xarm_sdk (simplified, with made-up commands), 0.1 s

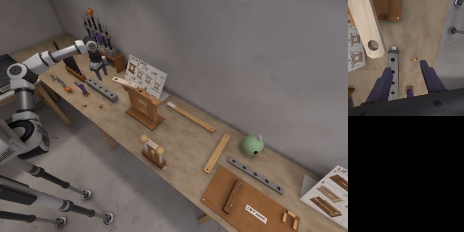R 764 175 355, 0 0 -100, -96 -27 0, 50. Base. Camera 337 -689 1050, 51 33 -79, 59 -81 5
arm.set_servo_cartesian([763.6, 175.5, 355.5, 179.9, -0.2, -74.2])
arm.set_gripper_position(386)
base.move(0.0, 0.0, 0.0)

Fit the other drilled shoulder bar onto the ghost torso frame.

arm.set_servo_cartesian([761.8, 167.6, 352.4, 179.9, -0.2, -71.2])
base.move(0.1, -0.1, 0.0)
